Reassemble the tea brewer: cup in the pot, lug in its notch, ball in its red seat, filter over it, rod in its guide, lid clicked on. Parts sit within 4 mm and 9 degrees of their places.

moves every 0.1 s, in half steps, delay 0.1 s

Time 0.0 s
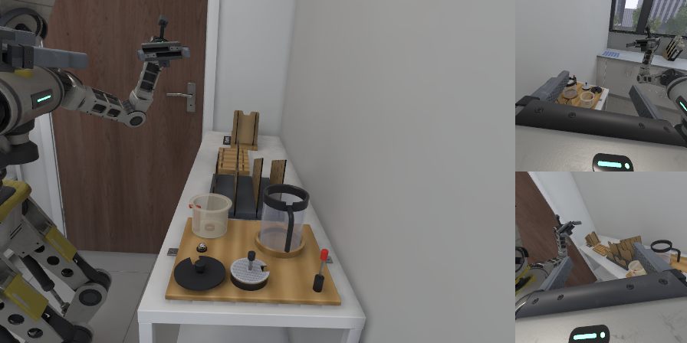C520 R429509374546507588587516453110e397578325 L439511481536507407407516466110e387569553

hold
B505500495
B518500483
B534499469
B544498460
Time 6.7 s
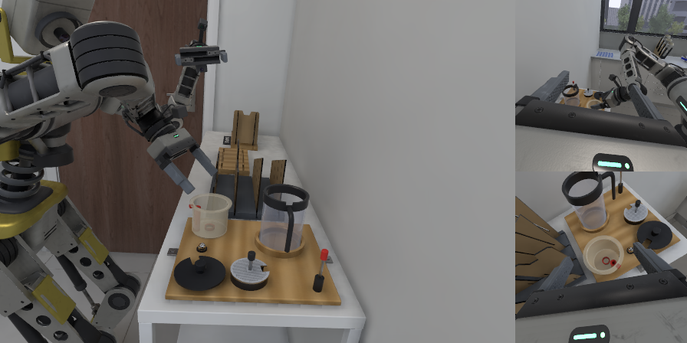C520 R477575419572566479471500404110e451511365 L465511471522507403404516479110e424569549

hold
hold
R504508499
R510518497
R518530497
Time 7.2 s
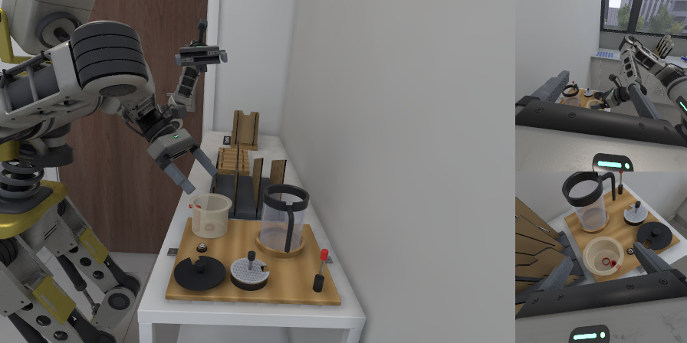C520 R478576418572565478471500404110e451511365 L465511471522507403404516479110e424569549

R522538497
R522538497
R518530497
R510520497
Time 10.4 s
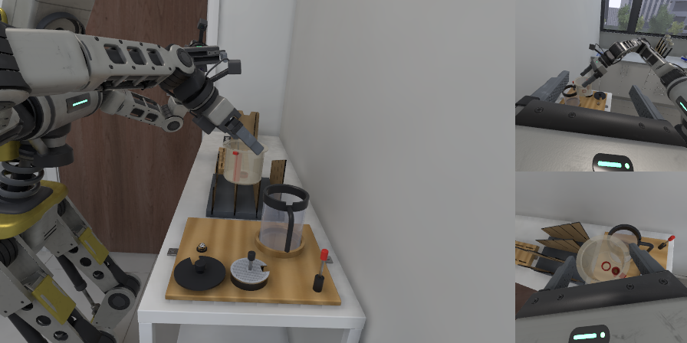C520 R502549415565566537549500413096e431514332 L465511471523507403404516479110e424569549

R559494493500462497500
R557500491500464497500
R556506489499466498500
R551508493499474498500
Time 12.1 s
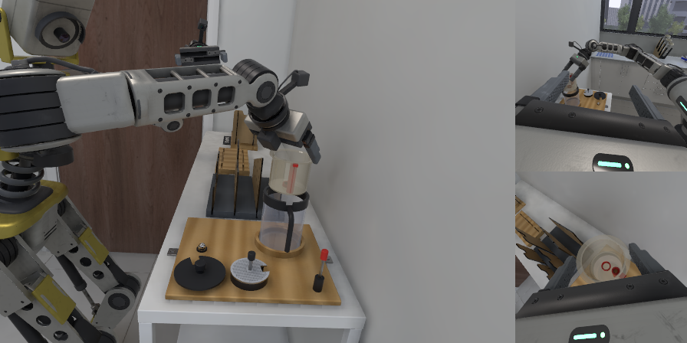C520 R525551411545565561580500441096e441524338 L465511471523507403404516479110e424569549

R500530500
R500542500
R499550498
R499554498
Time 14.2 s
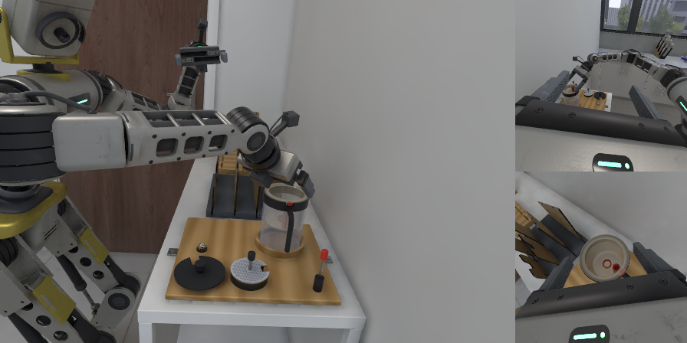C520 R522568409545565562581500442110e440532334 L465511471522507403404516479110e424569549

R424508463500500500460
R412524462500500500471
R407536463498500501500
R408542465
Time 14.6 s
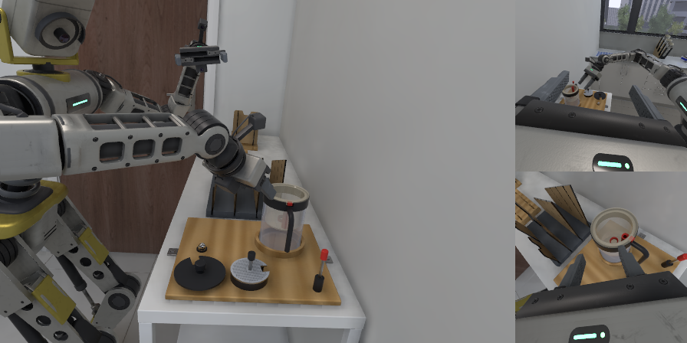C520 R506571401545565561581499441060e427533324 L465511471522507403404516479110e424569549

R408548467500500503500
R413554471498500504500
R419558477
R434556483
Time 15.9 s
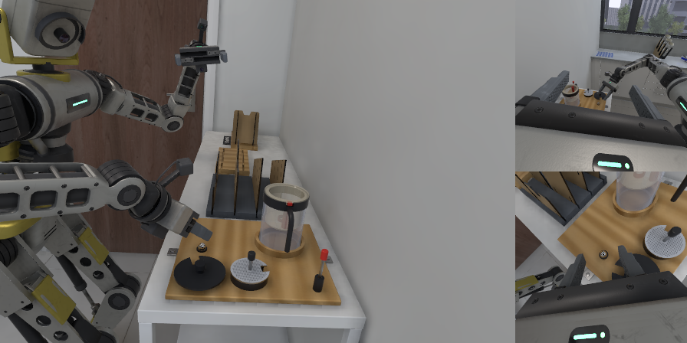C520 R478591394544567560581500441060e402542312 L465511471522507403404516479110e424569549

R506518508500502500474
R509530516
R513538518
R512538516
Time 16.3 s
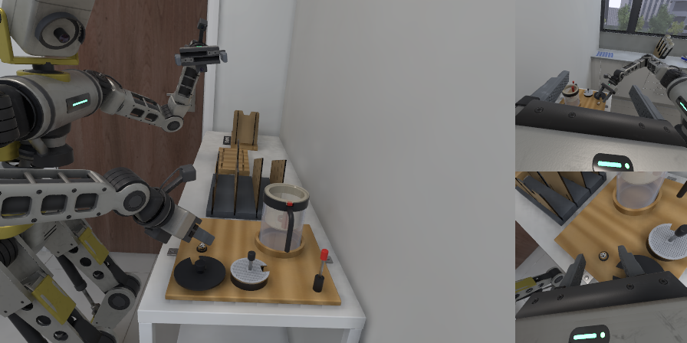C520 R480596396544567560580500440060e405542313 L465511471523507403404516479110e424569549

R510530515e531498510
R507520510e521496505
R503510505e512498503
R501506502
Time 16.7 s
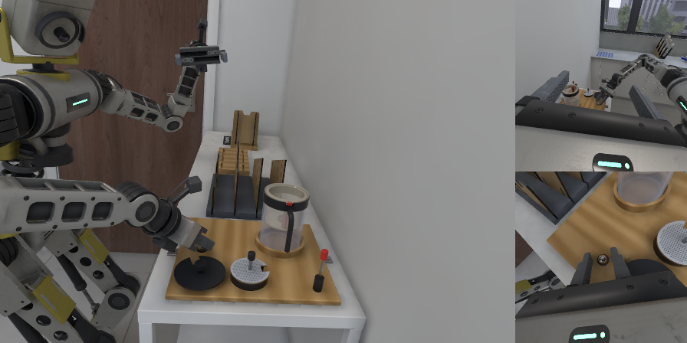C520 R482602398545567559580500440034e411542315 L465511471523507403404516479110e424569549

hold
hold
R500500500500500500473
hold
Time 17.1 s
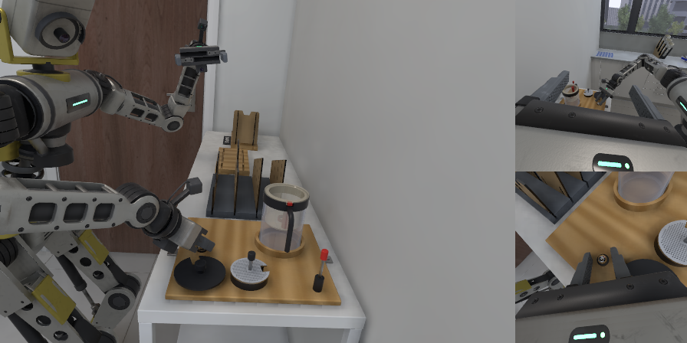C520 R482602399545567559580500440033e412542315 L465511471523507403404516479110e424569549

hold
hold
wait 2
R500488500
R500476500
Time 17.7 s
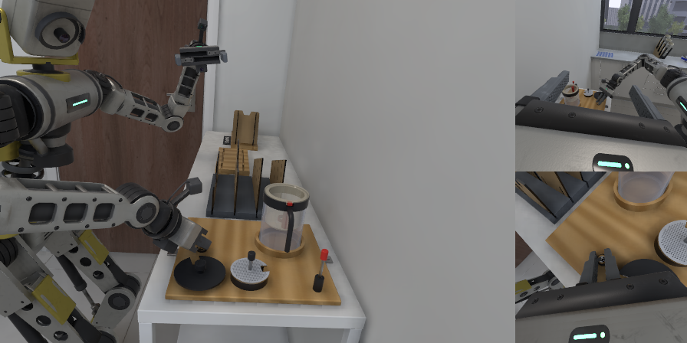C520 R482602399544567559580500440014e412542315 L465511471523507403404516479110e424569549

R507458503497500502500
R516446506492500506500
R531434510484500512500
R544426513480500517500
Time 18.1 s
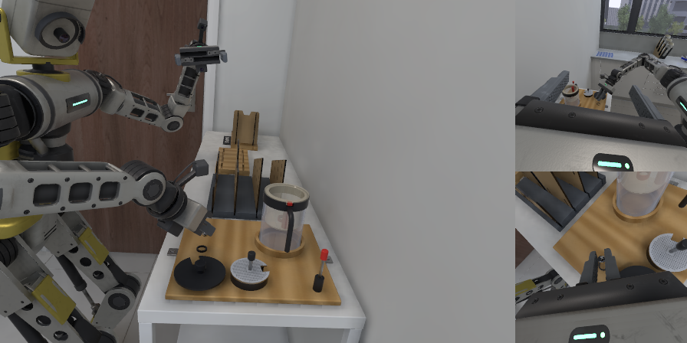C520 R484593399542571557580500440014e412540315 L465511471522507403404516479110e424569549

R552424517477500519500
R557428518476500517500e580440556
R563432519476500517500
R568438520476500517500
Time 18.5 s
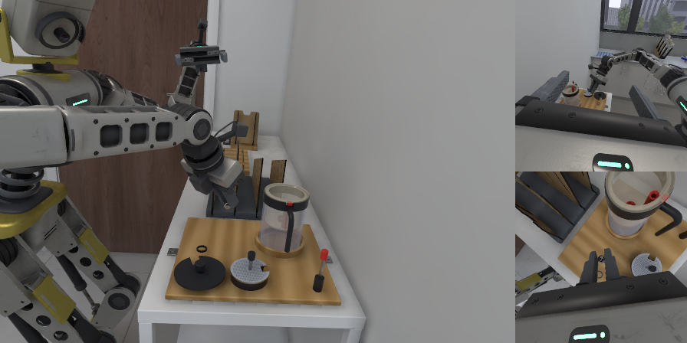C520 R496577403532584543580500441014e427530324 L465511471523507403404516479110e424569549

R575448523476500517500
R579456525474500516500
R582470525476500515500
R578484523479500512500
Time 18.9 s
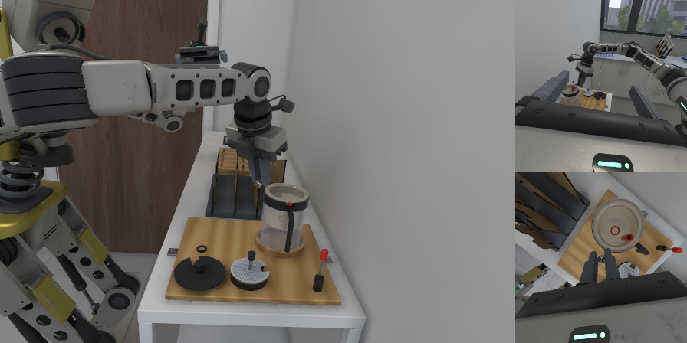C520 R512566408519594527581501441014e444520343 L465511471523507403404516479110e424569549

R564498518485502510500
R548504512491502504500
R531506505
R516506501
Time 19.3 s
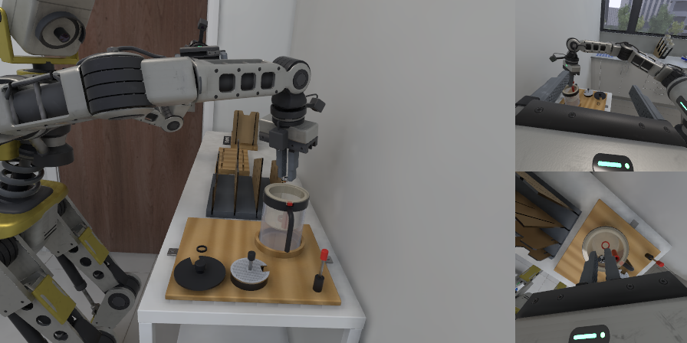C520 R524565412513597518580500441014e454519364 L465511471523507403404516479110e424569549

R507506500
R503508500
R500508500
R500506500
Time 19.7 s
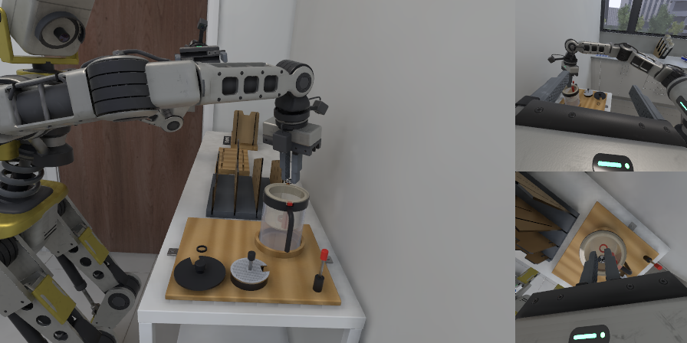C520 R525566412514597518580500441014e455520367 L465511471523507403404516479110e424569549

hold
hold
hold
R500508500
R500518500
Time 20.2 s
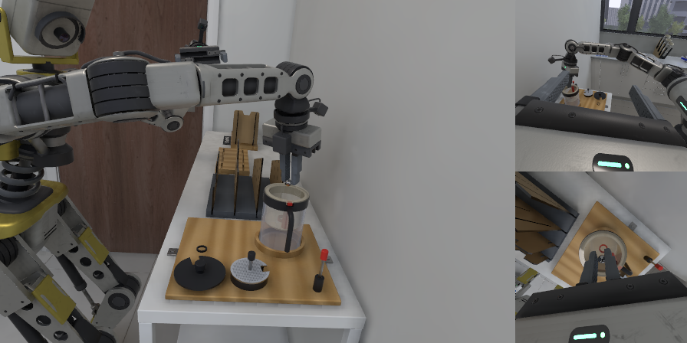C520 R525567412514597518580500440014e455520366 L465511471522507403404516479110e424569549

R500530500
R500536500
R500544500
R502548499
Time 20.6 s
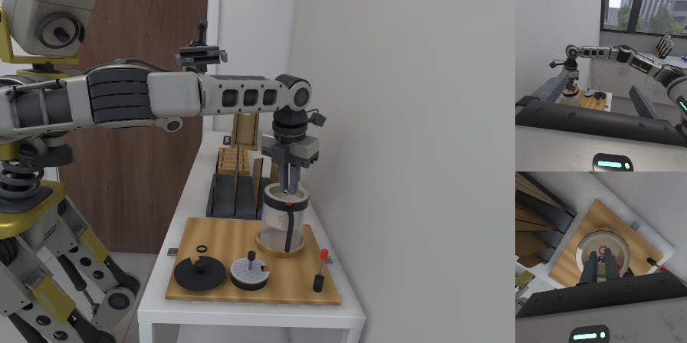C520 R525574412514597518580500440014e456523365 L465511471522507403404516479110e424569549

R500550500
R498548501
R500538500
R500530500
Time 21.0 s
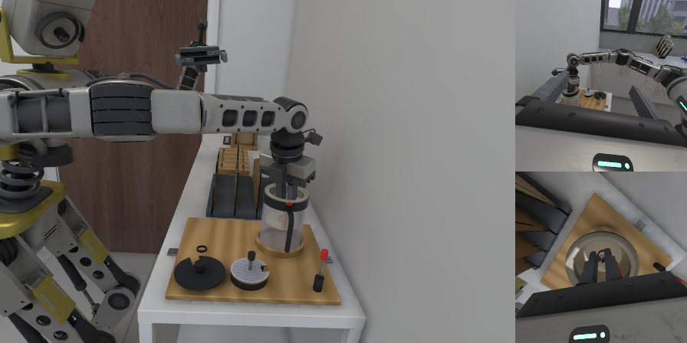C520 R525584412514597518580500440014e456528364 L465511471522507403404516479110e424569549

R500518500
R500510500
hold
hold
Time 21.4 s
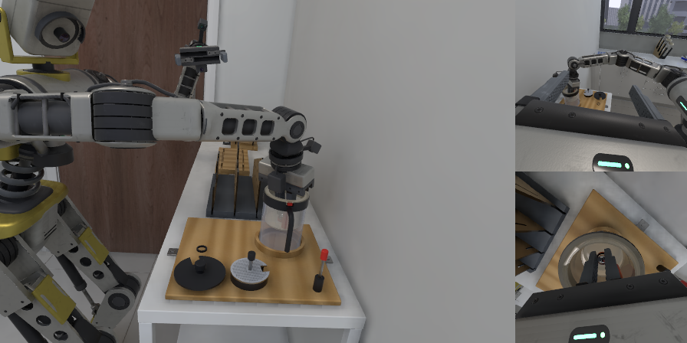C520 R525588412514597518580500440014e457530364 L465511471523507403404516479110e424569549

R500500500
hold
R500500500501500502510
R500500500501500502508
R500498500
R500486500e496486501
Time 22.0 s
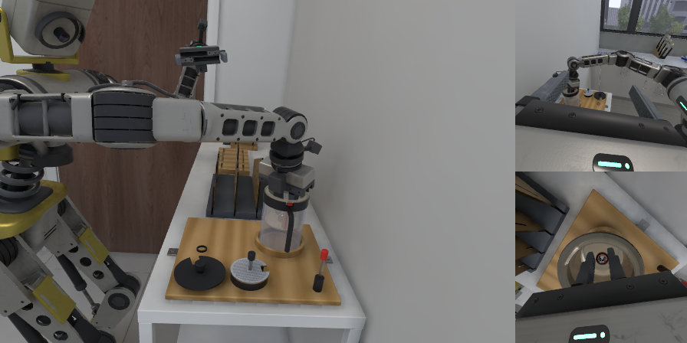C520 R525588412513597519580501440024e457530364 L465511471523507403404516479110e424569549

R499470498
R498452497
R497436495
R497432495
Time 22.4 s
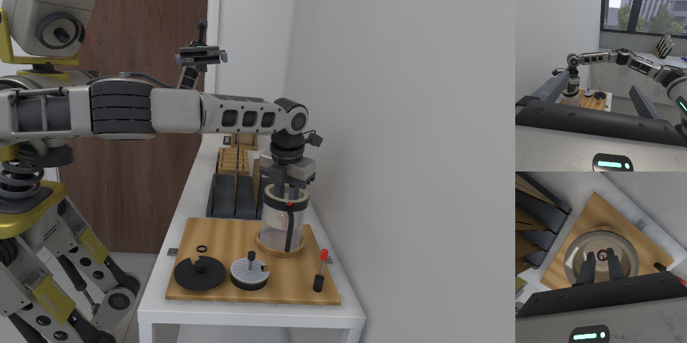C520 R525582411513597518580501440022e456526364 L465511471523507403404516479110e424569549

R493436490503500498540
R485450476508502494540
R477466457513506491530
R466488436517510486500
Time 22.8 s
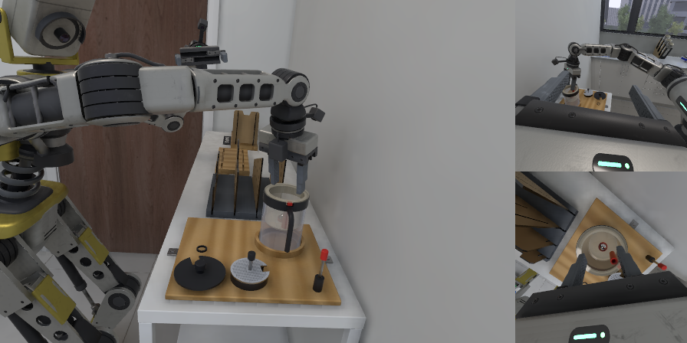C520 R523569409515597521580500440062e453521360 L465511471522507403404516479110e424569549

R459506421522510482500
R452524416525512480500
R452536416527512479500
R453544420525510480500
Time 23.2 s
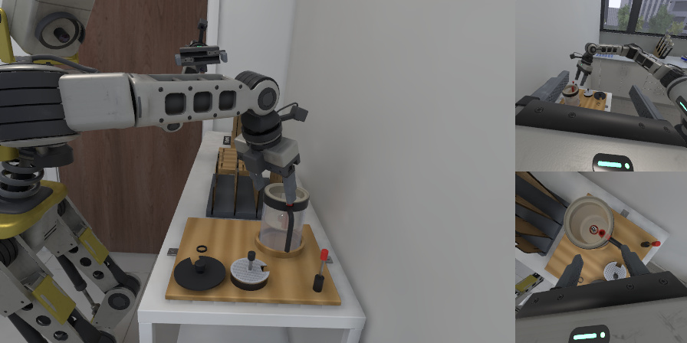C520 R515569393530589533575500434070e439524335 L465511471522507403404516479110e424569549

R457546425523510481500
R465542441516508484500
R477534457510506490500
R488524477507502495500
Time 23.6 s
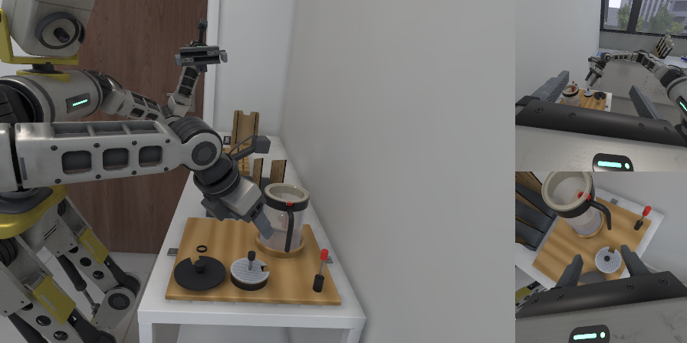C520 R506578378545578544570500428070e418535318 L465511471522507403404516479110e424569549

R495516489
R500508497
R502504499
hold
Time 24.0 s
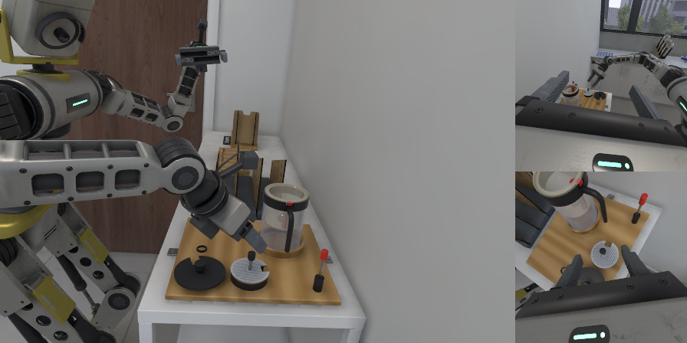C520 R504582375547575546569500428070e414537316 L465511471522507403404516479110e424569549

hold
hold
R502508503
R506518508500500500464
R512530513e519496509
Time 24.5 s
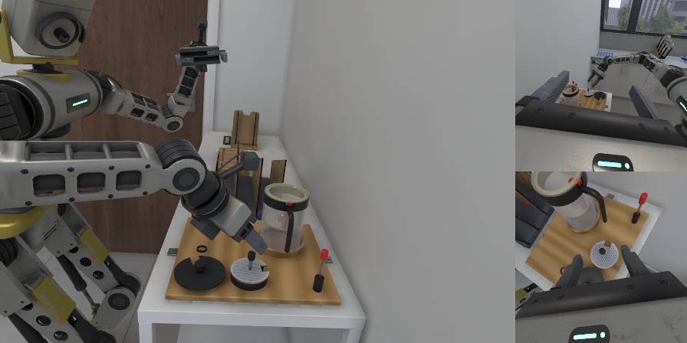C520 R504583375547575546569500428070e414537316 L465511471523507403404516479110e424569549

R514538517
R516536516499500498500
R513532511
R509520509
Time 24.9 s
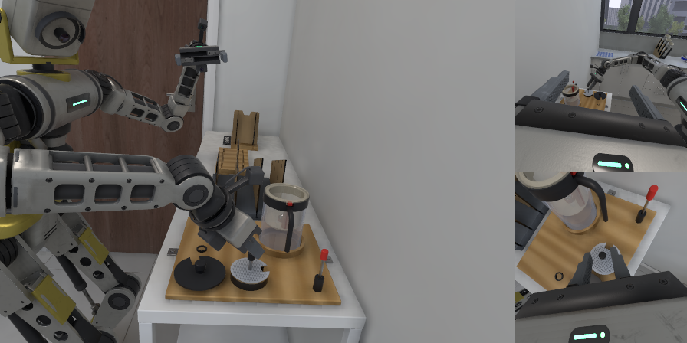C520 R507590378547575545569500428034e419537318 L465511471523507403404516479110e424569549

R503512505
R501504502
hold
R500500500500500500473
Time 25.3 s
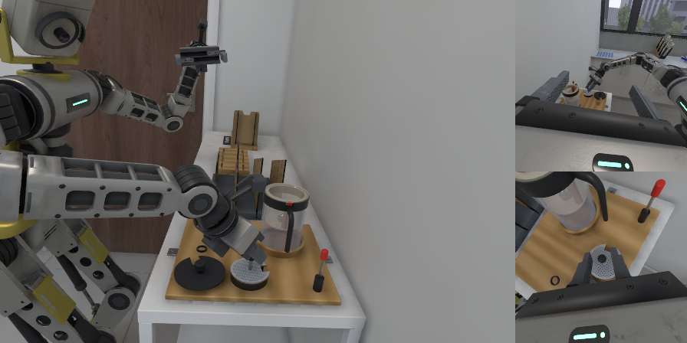C520 R508593379547575545569500428034e421538319 L465511471523507403404516479110e424569549

hold
R500500500
hold
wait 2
R500486500500502500500
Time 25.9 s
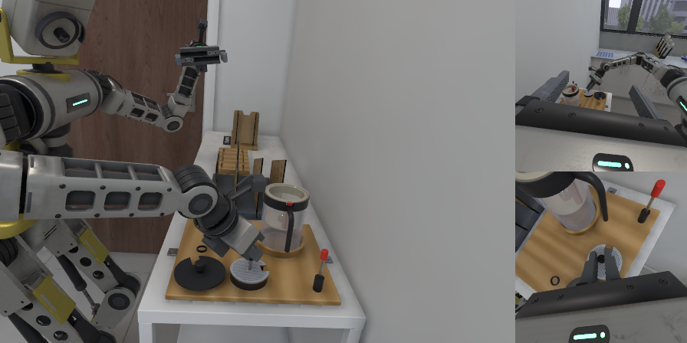C520 R508593379547575545569500428013e421538319 L465511471523507403404516479110e424569549

R500472500500504500500
R502460499500512500500
R503454500500522500500
R503452500500532500500
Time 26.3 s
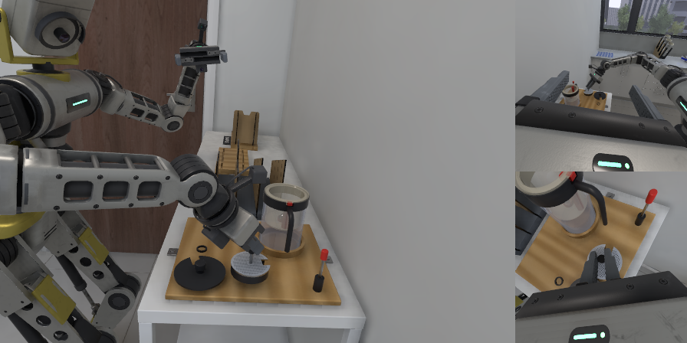C520 R509588379549575543566500425013e420537319 L465511471522507403404516479110e424569549

R502454503500536500500
R502456503500538500500
R505458504500538500500
R505458504500538500500e518472514
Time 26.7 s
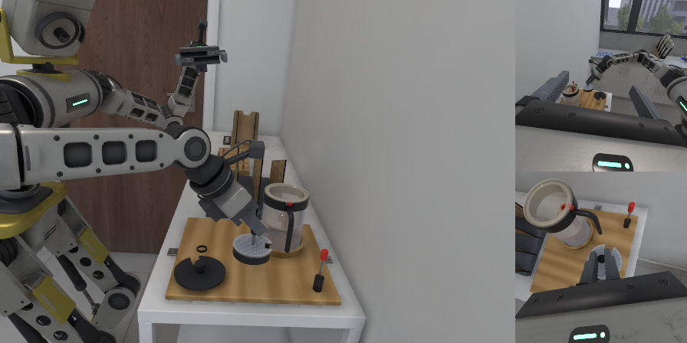C520 R509578379559576529545500411013e420533319 L465511471522507403404516479110e424569549

R505458507500540500500
R506458508500540500500
R507460510501538502500
R508460511501538502500
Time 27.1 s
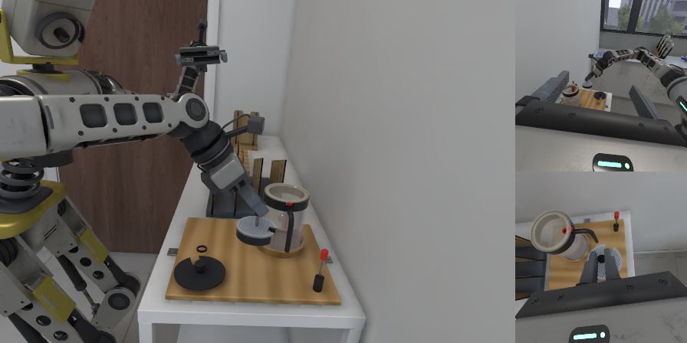C520 R510569380565575511518499402013e424528323 L465511471522507403404516479110e424569549

R509462513500540500500
R510464517499540498500
R511466522500538500500
R513470525500538500500e541462557
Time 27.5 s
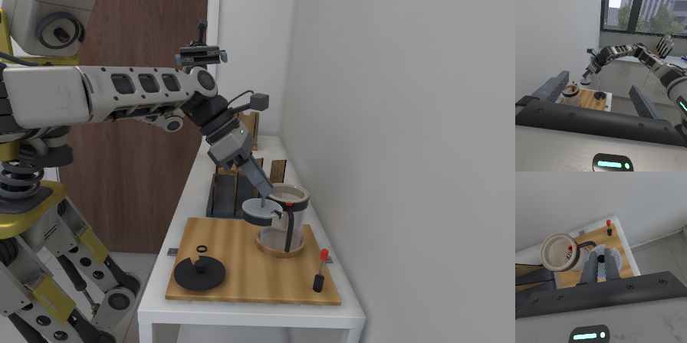C520 R512561383565576492489500401013e432521330 L465511471523507403404516479110e424569549

R514474527500538500500e540462563
R517478530500538500500
R516484533500538500500
R517492534500538500500
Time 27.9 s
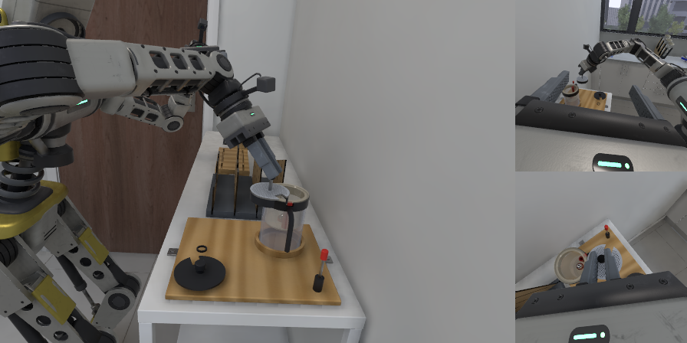C520 R515555389560576475461500408013e441514344 L465511471523507403404516479110e424569549

R518496536500538500500
R518498536499538498500
R518500536499538498500
R518506536500538500500
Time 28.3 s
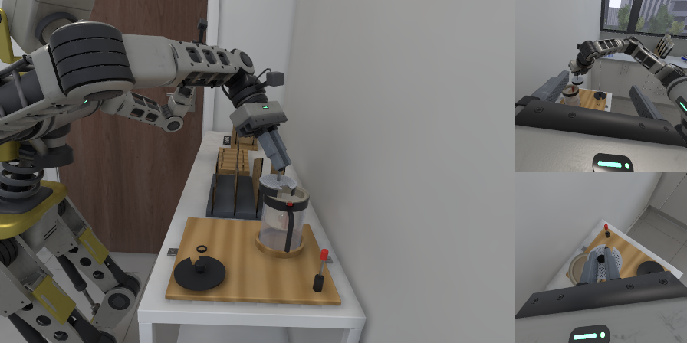C520 R519553397551576458437500422013e450511361 L465511471523507403404516479110e424569549

R518506536502534499500
R518506536499528498500
R516506533499520498500
R511506526500510500500
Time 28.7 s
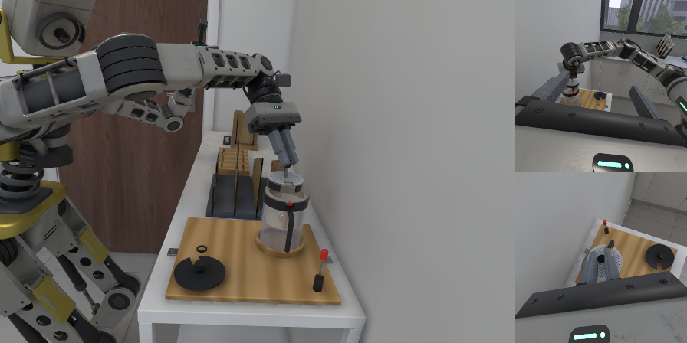C520 R523555404539575447419500441013e455514379 L465511471523507403404516479110e424569549

R508502514
R505504507
R502506503
R500506500
